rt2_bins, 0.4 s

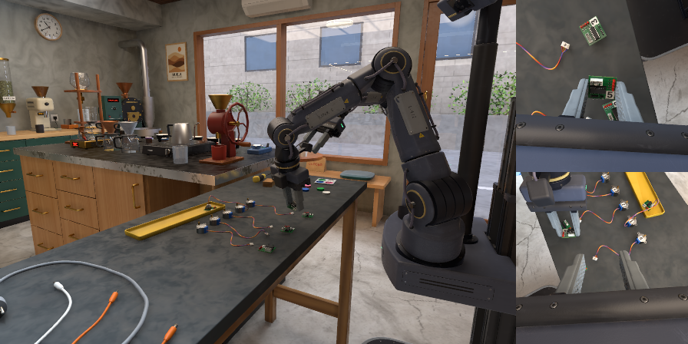R 417 44 213, 42 56 -72, 88 -45 16, 44. L 418 185 64, -7 -31 -95, -88 47 -9, 34. Camera 148 1040 349, 40 -89 -21, -91 -41 0

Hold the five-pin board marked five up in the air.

0 128 128 128 128 128 128 153 134 134 134 117 151 178 189
